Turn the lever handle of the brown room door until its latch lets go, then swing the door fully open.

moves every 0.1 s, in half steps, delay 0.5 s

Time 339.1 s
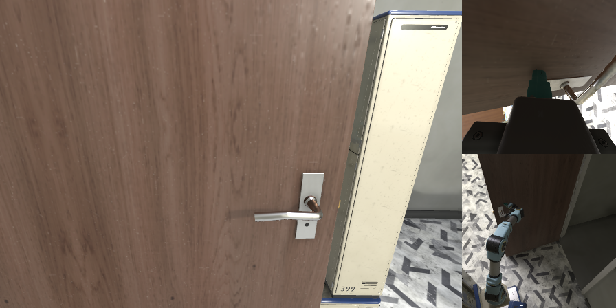C519 R529541364529548417475587541000e562480486

R501498456499500502500
R500496462
R499498466
R498498474
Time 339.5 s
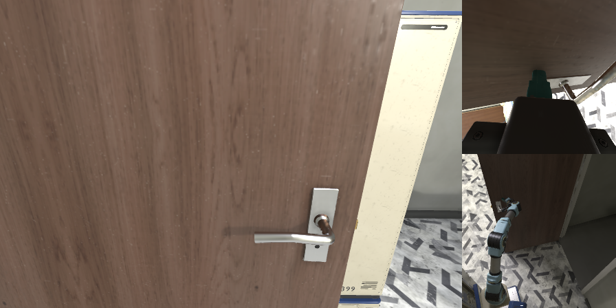C519 R530541349529547417475588541000e560487476

R500498481
hold
hold
R499496502
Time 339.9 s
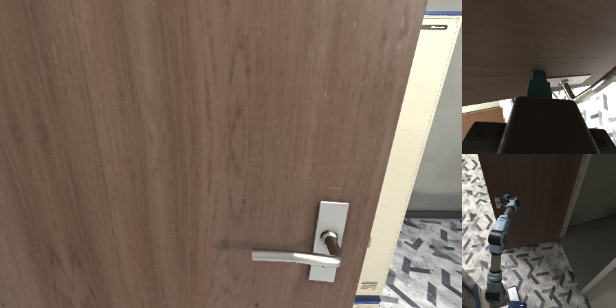C519 R530541339529548417474587541000e559493469

R500498500
R500498500
R501498498
R500498494
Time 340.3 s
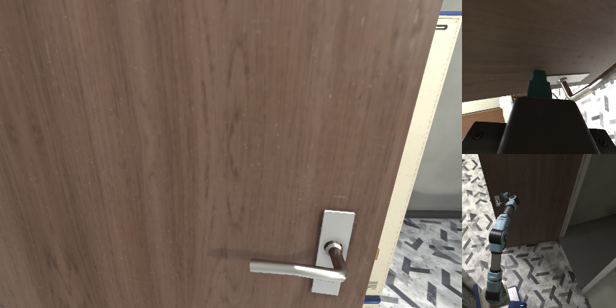C519 R530541336529548417474587541000e558496465

R499498491
R499498489
R501498492500502500500
R501498492
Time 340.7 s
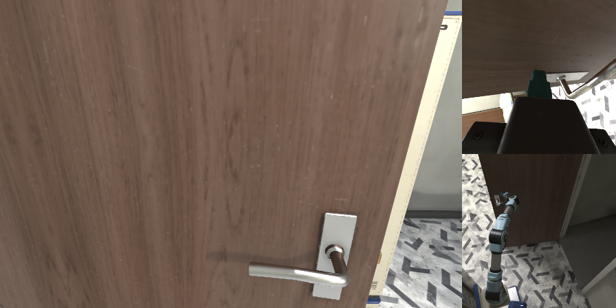C519 R530541336528547417474587541000e558496465

R499496491
R499498489
R499498489
R499498491
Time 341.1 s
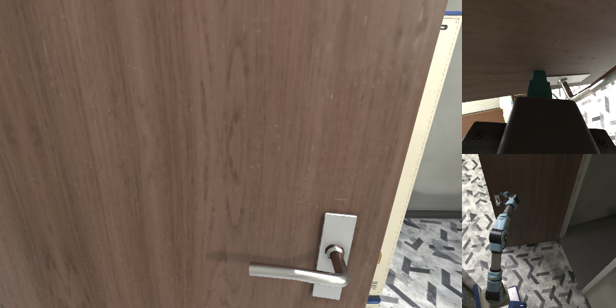C519 R530541333528548417474587541000e558498464

R499498491
R499498491e506510489
R500498500e500500500
hold
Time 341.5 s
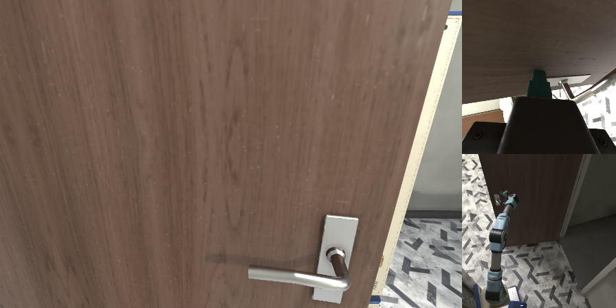C519 R530541331528548417474587541000e558499462

hold
hold
hold
hold
